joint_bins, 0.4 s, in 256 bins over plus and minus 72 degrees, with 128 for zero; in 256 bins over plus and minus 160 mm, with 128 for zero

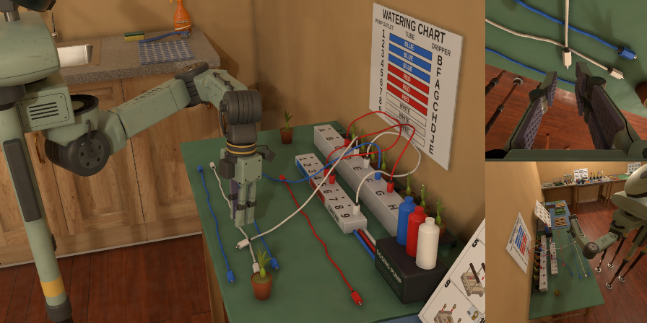R joints -25 98 77 122 -109 -95 69, 515 -244 85, -10 -2 -99, 20 -98 0, 24. Torso joints 602. Base. Camera 133 -1215 720, 34 83 -44, 91 -41 -6

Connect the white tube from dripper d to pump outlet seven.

127 126 139 131 141 134 125 45 128 128 128 128
